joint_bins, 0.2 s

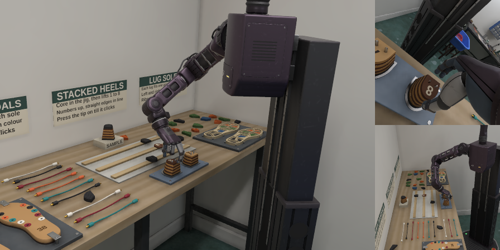R joints 24 62 -65 105 92 -70 -106, 250 -222 78, 0 0 -100, -71 71 0, 59, tips 12 3 104, 20 75 105, 5 75 105, -8 33 56, -18 33 50. Torso joints 871. Base. Camera 363 1028 601, -12 -95 -30, -99 11 5

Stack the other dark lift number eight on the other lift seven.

119 139 136 132 138 154 153 187 128 128 128 128 128 128 128 128 128 128 128 128 128 128 128 128 128 128 128
